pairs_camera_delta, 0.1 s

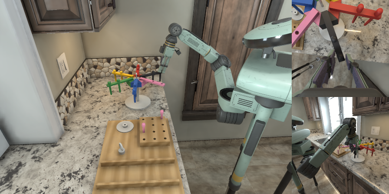R 98 -180 1150, -28 84 45, -15 -51 85, 31. Base. Camera 654, -2 -85 -52

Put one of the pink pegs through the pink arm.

position x=-1 y=-10 z=-11 rotation rx=+0.0 ry=-0.6 rz=-0.4
